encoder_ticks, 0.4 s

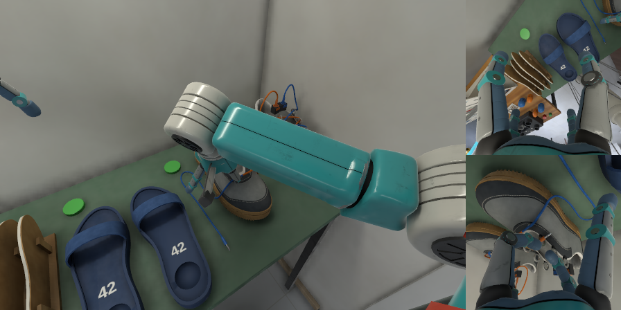R joints 10 5 -27 93 -19 -94 30, 418 -230 111, 30 -37 -88, 95 3 31, 13, tips 0 -13 111, 93 0 111, 0 13 111, -92 0 112. L joints 74 30 -69 84 -101 89 -23, 479 88 312, 0 0 -100, 0 -100 0, 126, tips 0 73 123, 73 0 123, 0 -73 123, -73 0 123. Torso joints 665. Base. Head -36 44. Camera 142 -48 463, 58 -42 -70, -59 -81 0
2164,2109,1735,3109,1835,974,2384,13,0,-13,111,93,0,111,0,13,111,-92,0,112,2886,2390,1263,3008,896,3063,1787,126,0,73,123,73,0,123,0,-73,123,-73,0,123,665,0,0,2048,1638,2553

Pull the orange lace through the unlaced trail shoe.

2182,2082,1752,3041,1831,986,2421,13,0,-13,111,96,0,109,0,13,111,-96,0,108,2886,2390,1263,3008,896,3063,1786,126,0,73,123,73,0,123,0,-73,123,-73,0,123,665,0,0,2048,1639,2554
